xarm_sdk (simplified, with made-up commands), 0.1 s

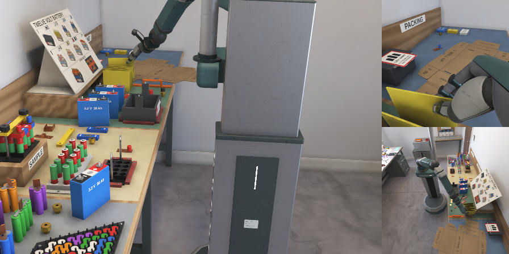R 617 541 943, 0 66 -75, 100 0 0, 0, tips 15 40 124, 22 52 126, 5 53 125. Base. Camera -1391 172 1431, 93 3 -37, 5 -100 4
arm.set_servo_cartesian([617.3, 541.3, 942.5, 179.8, -41.7, 90.2])
arm.set_gripper_position(0)
arm.move_thumb(15.2, 39.7, 124.1)
arm.move_index(21.9, 51.9, 125.5)
arm.move_middle(4.6, 53.0, 125.2)
base.move(0.0, 0.0, 0.0)

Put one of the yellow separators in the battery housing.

arm.set_servo_cartesian([614.8, 540.5, 989.4, 179.9, -41.6, 90.2])
arm.move_thumb(17.0, 57.4, 116.3)
arm.move_index(20.1, 39.7, 120.4)
arm.move_middle(4.8, 46.6, 122.2)
